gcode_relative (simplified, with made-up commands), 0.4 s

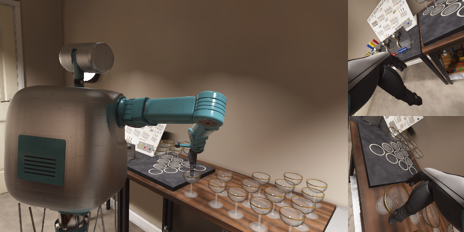R 296 -433 129, 0 0 -100, 99 14 0, 96, tips 16 -9 124, 21 102 125, 4 103 125. L 347 115 91, 0 0 -100, -100 0 0, 88, tips 15 5 124, 21 -98 125, 4 -98 125. Base. Camera -774 -573 555, 96 22 -16, 23 -97 4

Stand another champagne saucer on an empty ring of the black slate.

T1 G91 G1 X-1.7 Y1.6 Z-7.5 A0.0 B0.0 C0.0 S92.3
T1 M100 (thumb) -0.2 2.6 0.4
T1 M100 (index) -0.3 -2.5 0.6
T1 M100 (middle) -0.1 -2.2 0.0
